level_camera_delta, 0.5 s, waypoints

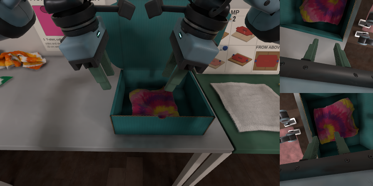R 71 182 253, -24 96 13, 0 -13 99, 40. L -81 181 258, 18 98 13, -1 14 -99, 40. Base. Head 0 42. Camera 363, 0 67 74, 100 0 0

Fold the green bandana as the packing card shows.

R499500500500500500501 L499500500 B504554499
